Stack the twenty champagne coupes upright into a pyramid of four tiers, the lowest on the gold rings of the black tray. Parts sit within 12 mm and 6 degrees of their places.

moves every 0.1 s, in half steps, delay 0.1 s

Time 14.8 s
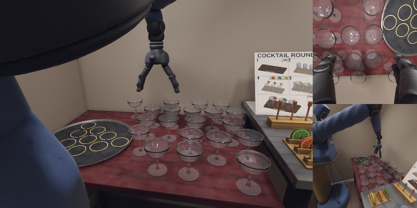C520 R497557458499600500404499530152t500408677i515590678m485590678e561436377

R498498498
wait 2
Re501500506
Re501496508
Re499496508
R498502498e499496508
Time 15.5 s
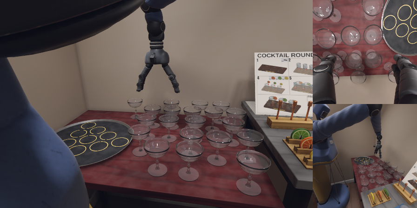C520 R497557458499600500404499530152t500408677i515590678m485590678e561435377

Re501492510
Re501490510
Re501492510
Re501492510
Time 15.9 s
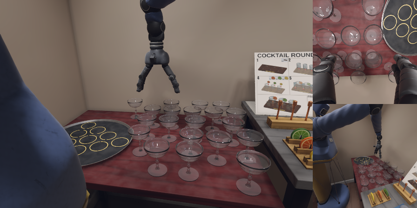C520 R497557458499600500404500530152t500408677i515590678m485590678e561432379

Re501490510
Re501490510
R498498498e501492510
Re499490510
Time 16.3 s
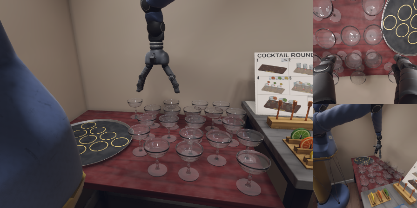C520 R497557458499600500404500530152t500408677i515590678m485590678e562429381

Re499490510
Re499490510
Re499490510
Re499488510
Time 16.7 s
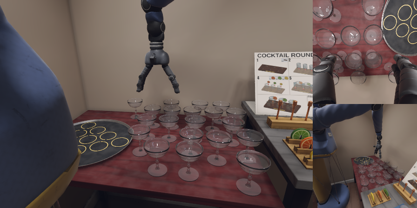C520 R497557458499600500405500530152t500408677i515590678m485590678e561426383

Re497488510
R498496498e497490508
Re499496506
Re501498504
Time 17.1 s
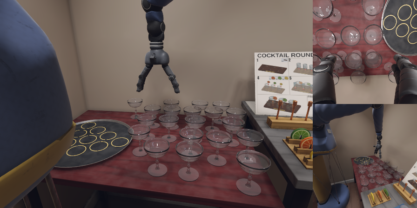C520 R497557458499600500405500530152t500408677i515590678m485590678e561422385

hold
Re499502504
hold
hold
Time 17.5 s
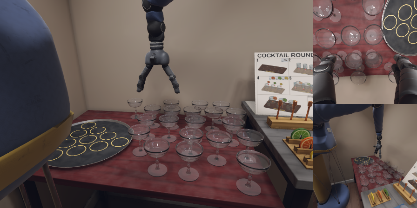C520 R497558458499600500405500530152t500408677i515590678m485590678e561421385

hold
hold
hold
B499499502
B496496512
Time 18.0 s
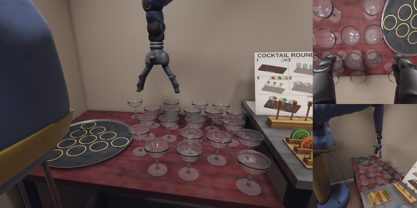C520 R497557458499600500405499530152t500408677i515590678m485590678e561421385

B490491527
B487488536
B488489533
B493494519
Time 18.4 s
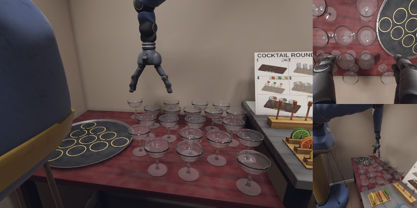C520 R486557459499600500403499523152t500408677i515590678m485590678e555421390

hold
hold
hold
hold
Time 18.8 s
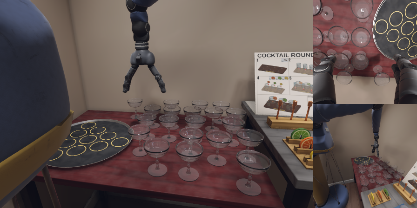C520 R481557459500600500402500520152t500408677i515590678m485590678e552421393

hold
hold
hold
hold
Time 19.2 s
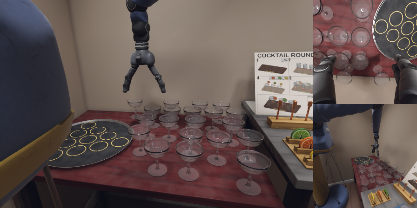C520 R481557458499600500402499520152t500408677i515590678m485590678e552421393

R497506478t500502500i500498500m500498500
R494512456t500511500i500489500m500489500
R493520434t500512500i500488500m500488500
R493524420500498498500t500511499i500489499m500489499e525514489
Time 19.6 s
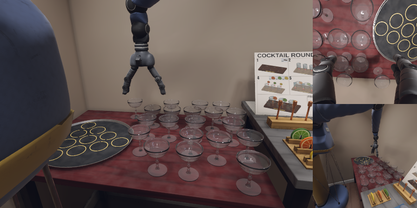C520 R480559454499600500402499520152t500411677i515587679m485587679e554422392

R494530414t500508499i500490499m500490499e523514489
R492530414t500507500i500489500m500489500e523518489
R492532412t500506500i500488500m500488500e525524489
R492530414t500506500i500495500m500495500e525526489
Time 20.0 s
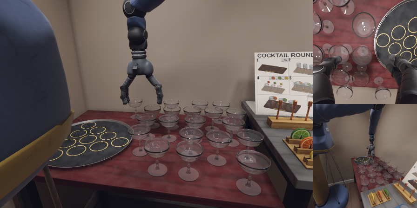C520 R479565436500600500402500519125t500425677i515572678m485572678e559424389

R492534416500498500500t500507500i500495500m500495500e521528491
R493536418t500508500i500497500m500497500e521532491
R493536434t500502501i500494500m500494500e512532496
R494534456t500499500i500498500m500498500e508528499
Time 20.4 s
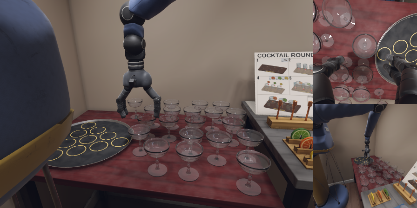C520 R478573418500600501402500518109t500433677i515564678m485564678e564430387

R495518478t500501500i500499500m500499500
Rt500510500i500493500m500493500
Rt500503500i500501500m500501500
hold
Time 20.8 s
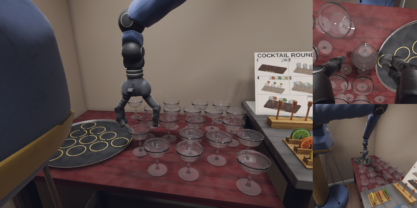C520 R477578412500600500402500518103t500435677i515561678m485561678e564433387

hold
R498498498
hold
R495496497
hold
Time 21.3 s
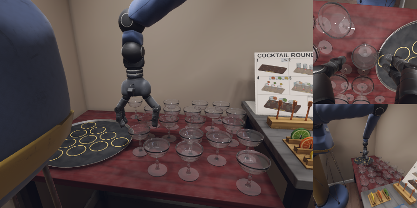C520 R477578412500600500402500518104t500436677i515562678m485562678e564433387

hold
hold
R498518500t500504500i500495500m500495500
R500536500
R500540498i500495500m500495500
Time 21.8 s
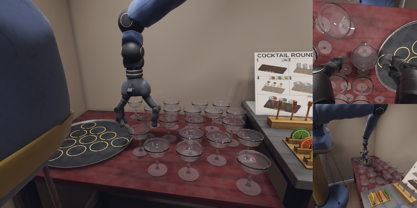C520 R477579412500600500402500518103t500436677i515562678m485562678e564434387

R498532498t500503500i500495500m500495500
R498516498i500495500m500495500
Rt500502500i500495500m500495500
Rt500503500i500495500m500495500
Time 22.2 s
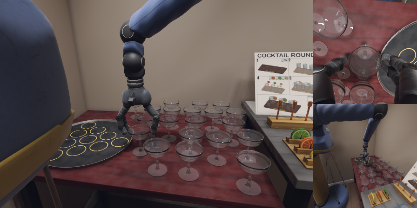C520 R477587412500600500402500518092t500441677i515555678m485555678e563440388

R498498498t500503500i500495500m500495500
Rt500504500i500495500m500495500
Rt500503500i500495500m500495500
Rt500504500i500495500m500499500
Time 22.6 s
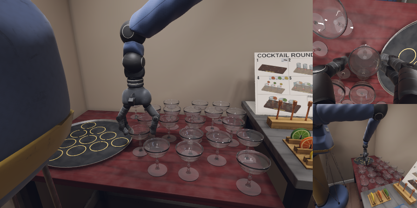C520 R477587412500600500402500518084t500444677i515550678m485550678e563440388

Rt500503500i500498500m500498500
Rt500507500i500496500m500495500
Rt500510499i500493499m500492499
Rt500510499
R498494498t500511499i500491499m500491499
R498476498e505484495
R496454501e507468493
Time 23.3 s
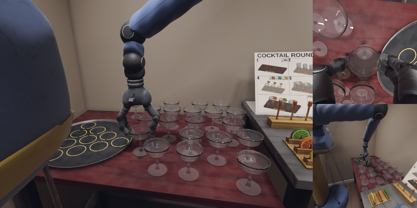C520 R477587412500600500402500518080t500445677i515548678m485549678e563440388

R489432506e503454494
R478422515e494450499
R451440537e461466522
R427466558e437484539
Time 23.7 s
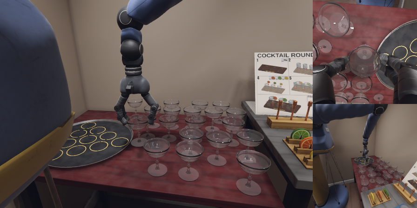C520 R475574414500600501402500518080t500446677i515548678m485549678e563431388

R415488568e422502547
R413498571e416510548
R415502568e417514544
R412502567e415516540
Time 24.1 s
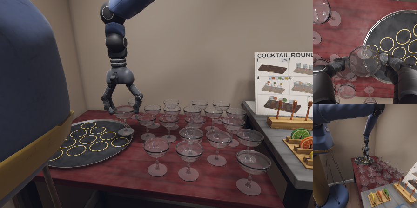C520 R458570428500600500402501518080t500446677i515548678m485548678e546429398

R414502566e414520536
R415500568e416516532
R413502569e409518531
R413500569e411518526
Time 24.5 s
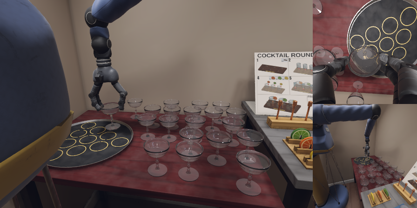C520 R440572444500600499402501518080t500446677i515548678m485549678e526432406

R413500569e408520523
R413502569e402522520
R415504568e395522516
R415504568
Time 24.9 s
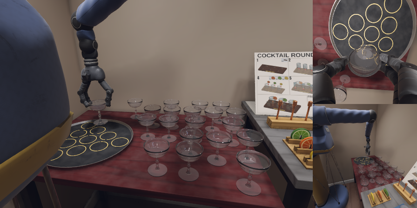C520 R421573459500600499402501518080t500446677i515548678m485548678e504436412

R420506564
R427510557
R444516544
R460518530
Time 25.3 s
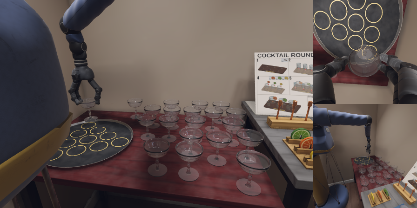C520 R404575474501600499402501518080t500446677i515548678m485548678e482442414

R482512515
hold
hold
hold
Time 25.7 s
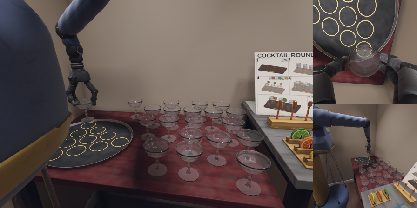C520 R398578478501600499402501518080t500446677i515548678m485549678e474446413

hold
hold
hold
R502496498
hold
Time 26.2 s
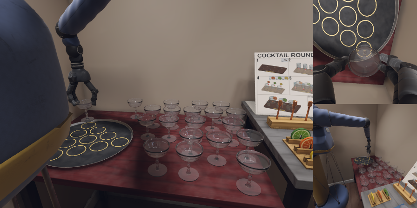C520 R398578478500600500402500518080t500446677i515548678m485549678e474446413

hold
hold
R500514498
R499530496e486524500
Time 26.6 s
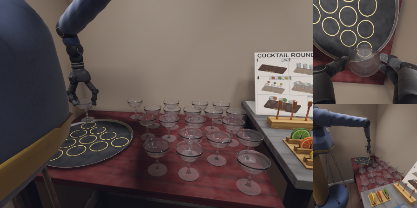C520 R399578478500600500402500518080t500446677i515548678m485549678e475446413

R499534496e486528500
R498526498e492524499
R497518496e492520497
R500504498e492512499
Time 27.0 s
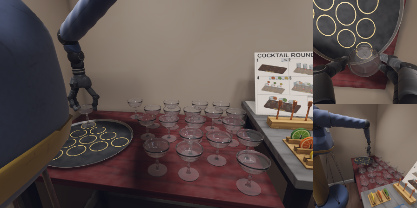C520 R399586478500600500402500518080t500446677i515548678m485548678e473450413

R500502498e492508497
hold
hold
hold
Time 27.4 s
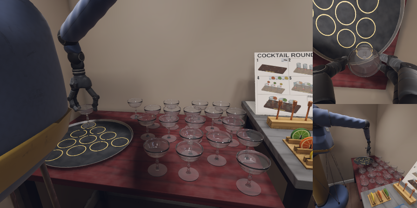C520 R399586478500600500402500518080t500445677i515548678m485548678e473450413

R500498498
hold
hold
hold
R500496498
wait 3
Ri500492500
Rt500505500i500496500m500496500
Rt500499500i500501500m500501500
Rt500498500i500502500m500502500
Rt500497500i500503500m500503500
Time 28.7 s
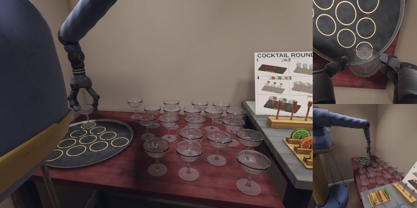C520 R399586478500600500402500518083t500444677i515549678m485550678e473450413

Rt500497500i500504500m500504500
Rt500492500i500511500m500511500
Rt500492500i500512500m500511500
Rt500495500m500509500
Rt500499500
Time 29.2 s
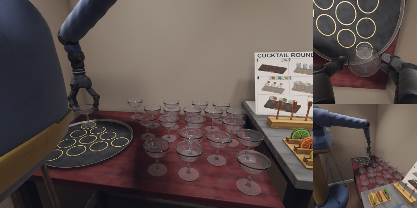C520 R399586478500600500402500518099t500437677i515558678m485558678e473450413

hold
hold
hold
R497486496
R497466496
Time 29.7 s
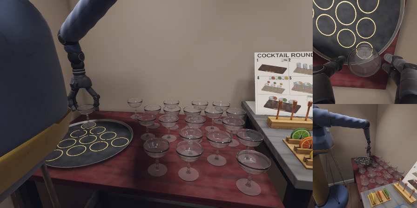C520 R399586478500600500402500518104t500436677i515562678m485562678e473450413

R505442495500494500500
R513424492500484502500
R536428483500478500500
R565448471498476500500e564444497
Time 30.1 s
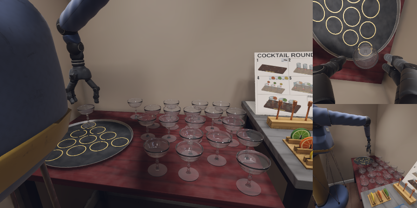C520 R401573477500600501401500510104t500436677i515563678m485562678e477442414

R582472464498476500500
R590488461498476500500
R592498461498476500500
R590504461498476500500e581482489
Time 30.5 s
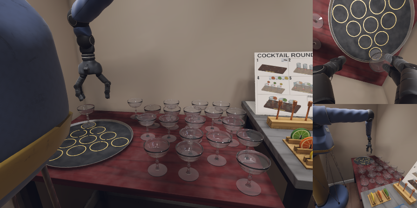C520 R419568469500600500400500492104t500436677i515563678m485562678e495431412

R588506462498476498500e575478486
R588506462500476498500e572482484
R587506460500476500500e574488482
R589506459498476500500e572490480
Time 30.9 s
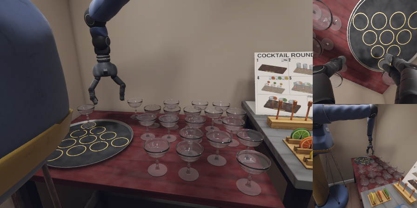C520 R439570461500600501404500473104t500436677i515563678m485562678e514426409

R588506462498476500500e568490479
R588506462500476498500e571486474
R586506462500476498500e569486472
R585510460498476500500e582510468
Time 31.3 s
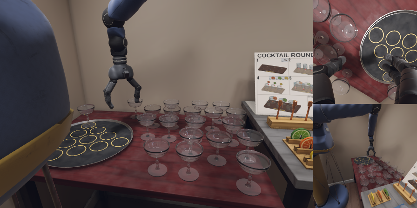C520 R459571452500600501410500456104t500436677i515563678m485562678e531422403

R586510462498476500500e588526466
R586514462500476498500e584526464
R570518468500480498500e574538468
R549522477498486500500e555544476
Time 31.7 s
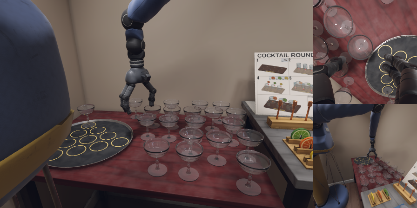C520 R478574444500600500420500440104t500436677i515563678m485562678e549424395

R528518486500492500500e527528488
R511508492
R500498498500500498500
hold
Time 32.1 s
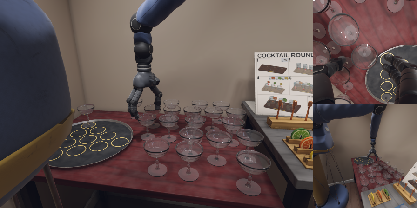C520 R483578442499600500423500436104t500436677i515563678m485562678e557429391

hold
R498498498
hold
R496498499
hold
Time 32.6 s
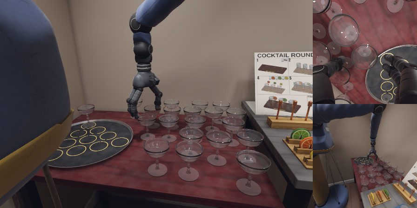C520 R483578442500600500423500436104t500436677i515563678m485562678e557429392

hold
hold
R498518500t500507500i500495500m500495500
R498536500
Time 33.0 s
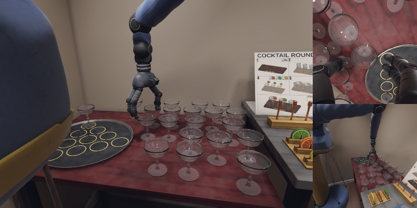C520 R483578442500600500423500436104t500436677i515563678m485562678e556429392

R498540498i500495500m500495500
R498532498t500502500i500495500m500495500
R498518498i500495500m500495500
Ri500495500m500495500
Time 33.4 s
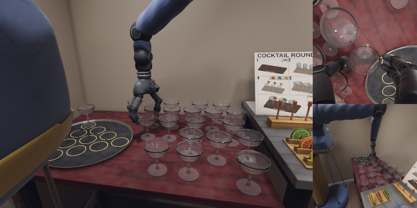C520 R483586442500600500423500436092t500442677i515557678m485557678e555435393

Rt500502500i500495500m500495500
Rt500503500i500495500m500495500
Rt500504500i500495500m500495500
Rt500505500i500495500m500495500
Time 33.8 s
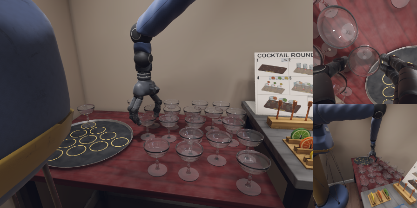C520 R483587442500600500423500436084t500444677i515551678m485551678e555436393

Rt500499500i500499500m500495500
Rt500503500i500497500m500498500
Rt500507500i500495500m500495500
Rt500512499i500492499m500493499
hold
R498494498t500511499i500491499m500491499
R498476498
R496452499e501472496
R488432500500502500500e501456494
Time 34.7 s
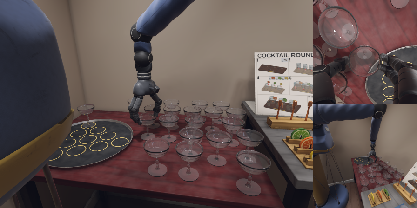C520 R483585442500600500423500436080t500447677i515549678m485548678e556435393

R472422502500506500500e490458499
R440440506500508500500e468476515
R409466511500508500500e440496533
R393490513500508498500e421510543
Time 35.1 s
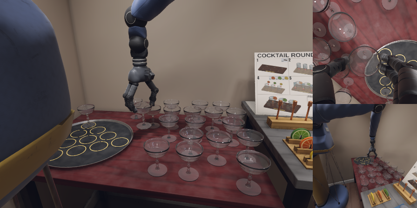C520 R476571443499600500421500439080t500447677i515549678m485548678e553426393

R389500515500510498500e417520544
R389504511500510500500e417522540
R390504511500508500500e418522536
R390500511500508500500e412526534
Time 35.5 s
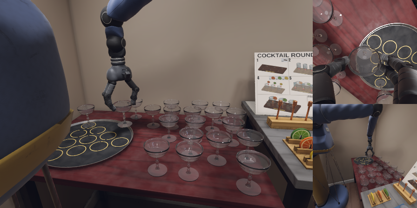C520 R453571446500600500416500445080t500447677i515549678m485548678e535429402

R390502511500508500500e411526530
R389504513502508500500e409524527
R391504513502508500500e408524523
R391504513502510502500e406524519
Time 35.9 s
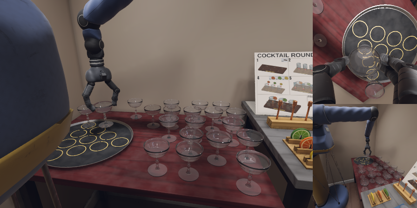C520 R429573450500600499413500450080t500447677i515549678m485548678e515433409

R390506511502510502500
R398506510500508500500
R409510511500508500500
R426516508
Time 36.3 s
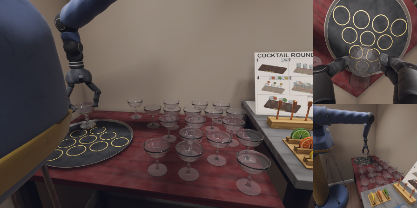C520 R406574453500600499410500457080t500447677i515549678m485548678e494438413

R450520505502504502500
R474512502
hold
hold
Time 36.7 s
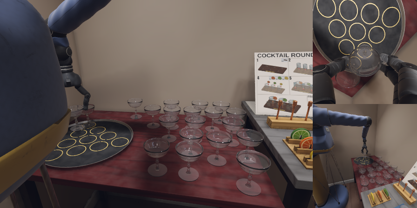C520 R394579454500600499408500460080t500447677i515549678m485548678e483444414

hold
hold
hold
R500498498
hold
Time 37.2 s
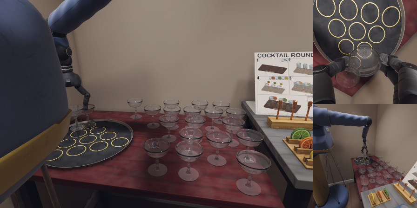C520 R394578454499600500408499460080t500447677i515549678m485548678e484444414

hold
R500496498
hold
R500496498
R498504498
R498518498e488510500
R497528496e486518502
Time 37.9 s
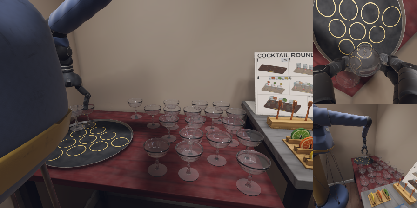C520 R395579454499600500408499460080t500447677i515549678m485548678e484444414

R498526498
R498524498
R500514498
R500504498
